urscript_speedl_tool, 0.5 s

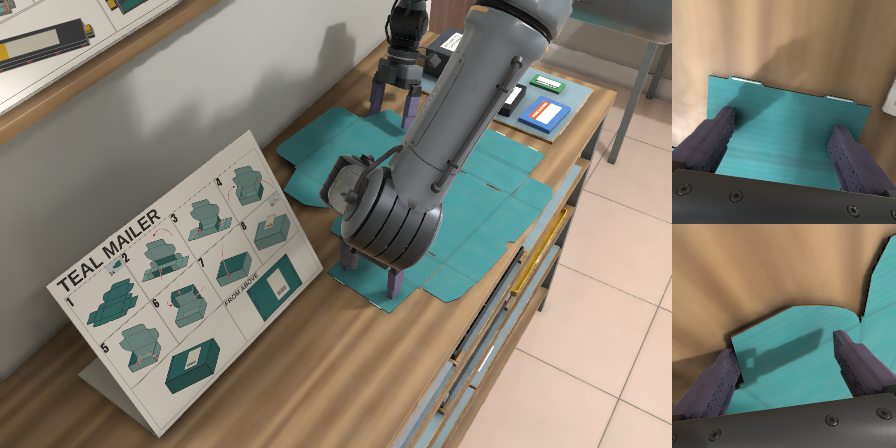R 115 991 1290, -17 90 -40, 65 -21 -73, 94. L 56 1007 837, 0 100 0, -77 0 64, 94. Base. Camera 1872, -1 72 69, 100 1 0

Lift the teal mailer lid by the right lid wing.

speedl(in_tool([-0.025, 0.007, -0.030, -0.18, -0.18, 0.38]), a=5) # right
rq_move(0) # right
speedl(in_tool([0.000, 0.000, 0.000, 0.00, 0.00, 0.00]), a=5) # left
rq_move(0) # left
set_base([0.000, 0.000, 0.000])
